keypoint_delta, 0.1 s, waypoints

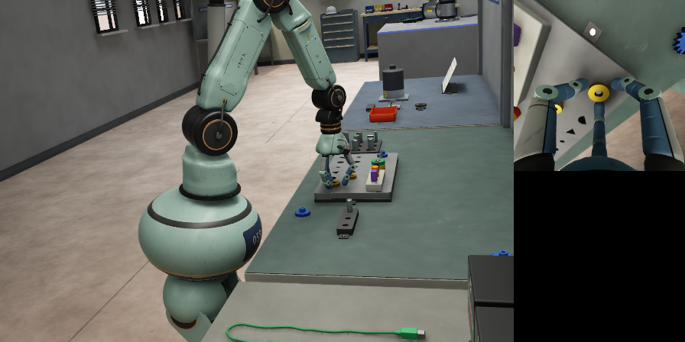R 170 543 1615, -1 100 -1, -98 -1 18, 40, tips 0 -28 147, 24 14 147, -25 14 146. Base. Camera 572, -3 29 96, 99 11 0

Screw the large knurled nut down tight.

R500500500497500515504499485t500502500i497499500m502499500 B500500500
